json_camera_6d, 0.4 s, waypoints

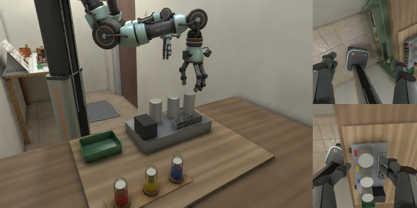R 136 -78 763, -1 92 40, 51 35 -78, 67, tips 0 -41 145, 12 43 147, -12 43 147. L 68 -296 1169, 2 100 9, 11 8 -99, 126, tips 0 75 145, 12 -74 147, -12 -74 147. Base. Camera 427, 2 -91 -41
{"right": {"position": [0.136, -0.078, 0.763], "rotation": [0.859, -0.200, 0.472, 0.512, 0.349, -0.785], "gripper": 0.067, "thumb": [0.000, -0.041, 0.145], "index": [0.012, 0.043, 0.147], "middle": [-0.012, 0.043, 0.147]}, "left": {"position": [0.068, -0.296, 1.169], "rotation": [0.994, -0.029, 0.110, 0.112, 0.083, -0.990], "gripper": 0.126, "thumb": [0.000, 0.075, 0.145], "index": [0.012, -0.074, 0.147], "middle": [-0.012, -0.074, 0.147]}, "base": [0.000, 0.000, 0.000]}

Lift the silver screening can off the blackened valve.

{"right": {"position": [0.133, -0.025, 0.783], "rotation": [0.859, -0.200, 0.471, 0.512, 0.349, -0.785], "gripper": 0.052, "thumb": [0.000, -0.031, 0.145], "index": [0.012, 0.033, 0.146], "middle": [-0.012, 0.033, 0.146]}, "left": {"position": [0.068, -0.296, 1.168], "rotation": [0.994, -0.030, 0.110, 0.112, 0.083, -0.990], "gripper": 0.126, "thumb": [0.000, 0.075, 0.145], "index": [0.012, -0.074, 0.147], "middle": [-0.012, -0.074, 0.147]}, "base": [0.000, 0.000, 0.000]}
